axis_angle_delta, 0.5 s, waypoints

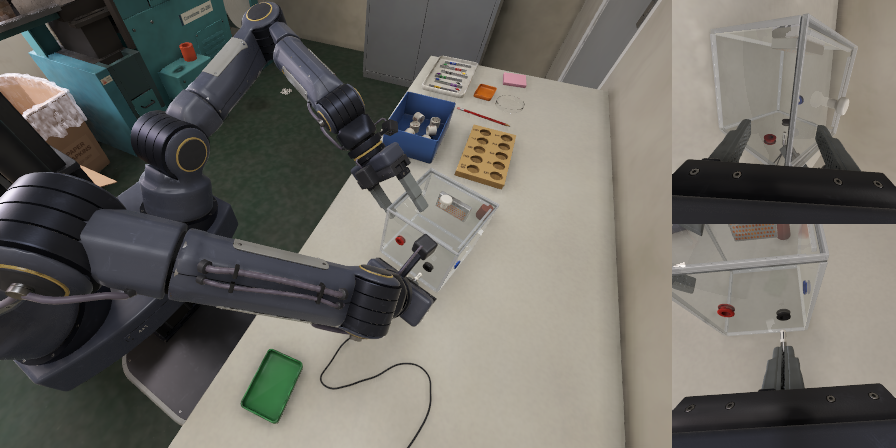R 584 239 72, 12 63 -77, 98 -18 0, 1. L 512 356 127, 76 -15 -64, 63 -13 77, 79. Camera 610 -50 596, -33 51 -79, 85 53 -1

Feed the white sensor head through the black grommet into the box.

right position: 0.2 0.9 0.0; rotation: 0.64 -0.74 -0.21 0.2; gripper: 0.0
left position: 0.1 0.0 -0.5; rotation: -0.37 0.92 -0.16 0.2; gripper: 7.5
